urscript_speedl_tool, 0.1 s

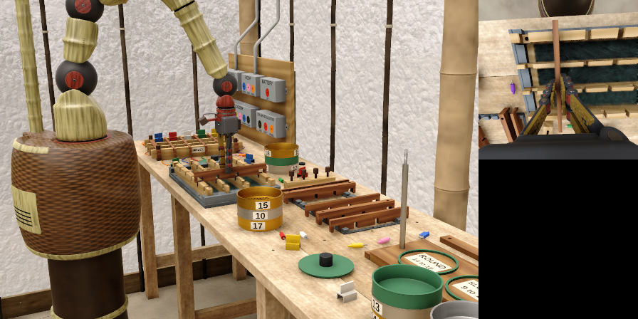R -55 510 1904, -1 100 0, -37 0 93, 9. Base. Camera 605, -1 25 97, 100 3 0

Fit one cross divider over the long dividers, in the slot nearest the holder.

speedl(in_tool([-0.001, 0.001, 0.059, 0.00, 0.00, 0.00]), a=5)
rq_move(254)
set_base([0.000, 0.000, 0.00])
